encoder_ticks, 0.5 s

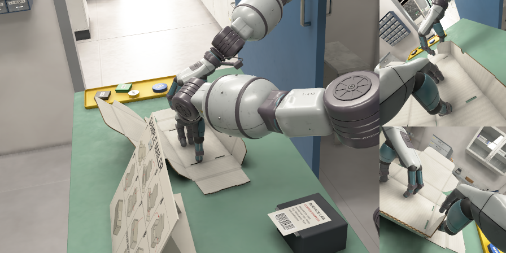R joints 42 69 -59 106 24 -34 56, 663 -382 910, 26 4 -96, 96 11 27, 26, tips 21 34 153, 30 80 155, 6 81 155. L joints 75 13 -88 70 92 -47 -36, 686 -189 883, 0 -1 -100, -10 99 -1, 75, tips 21 -10 153, 30 -106 154, 5 -105 155. Torso joints 565. Base. Camera 901 1039 1675, -15 -85 -50, -97 22 -9
2529,2828,1378,3259,2316,1663,2688,26,21,34,153,30,80,155,6,81,155,2901,2191,1041,2840,3089,1516,1642,75,21,-10,153,30,-106,154,5,-105,155,565,0,0,2048

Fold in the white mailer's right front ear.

2572,2788,1364,3292,2383,1547,2645,24,22,36,153,30,81,154,6,81,155,2886,2188,1047,2822,3100,1524,1609,77,18,-12,153,30,-105,154,5,-112,156,564,0,0,2048
